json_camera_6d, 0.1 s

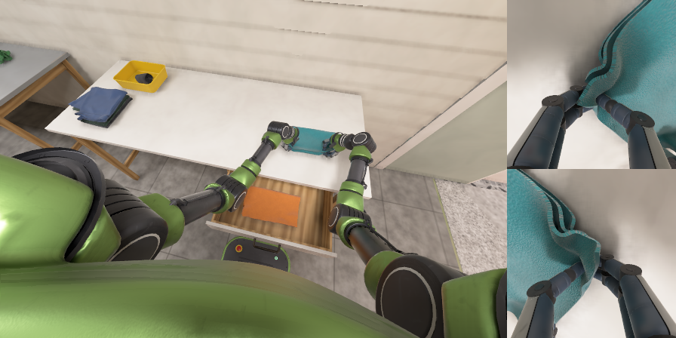R 398 -92 922, -9 32 94, 47 85 -24, 4, tips 0 -17 145, 12 4 147, -12 4 147. L 200 -122 937, 16 37 91, 82 -57 9, 0, tips 0 14 144, 12 -3 146, -12 -1 145. Base. Camera 1583, 0 -48 -88
{"right": {"position": [0.398, -0.092, 0.922], "rotation": [0.879, -0.420, 0.227, 0.468, 0.850, -0.240], "gripper": 0.004, "thumb": [0.000, -0.017, 0.145], "index": [0.012, 0.004, 0.147], "middle": [-0.012, 0.004, 0.147]}, "left": {"position": [0.200, -0.122, 0.937], "rotation": [-0.556, -0.730, 0.397, 0.816, -0.571, 0.092], "gripper": 0.000, "thumb": [0.000, 0.014, 0.144], "index": [0.012, -0.003, 0.146], "middle": [-0.012, -0.001, 0.145]}, "base": [0.000, 0.000, 0.000]}

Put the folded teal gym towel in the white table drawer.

{"right": {"position": [0.399, -0.093, 0.917], "rotation": [0.875, -0.425, 0.232, 0.477, 0.840, -0.257], "gripper": 0.000, "thumb": [0.000, 0.000, 0.137], "index": [0.012, -0.009, 0.140], "middle": [-0.012, -0.010, 0.140]}, "left": {"position": [0.199, -0.124, 0.933], "rotation": [-0.556, -0.729, 0.399, 0.817, -0.567, 0.104], "gripper": 0.000, "thumb": [0.000, 0.000, 0.138], "index": [0.012, 0.009, 0.140], "middle": [-0.012, 0.010, 0.140]}, "base": [0.000, 0.000, 0.000]}
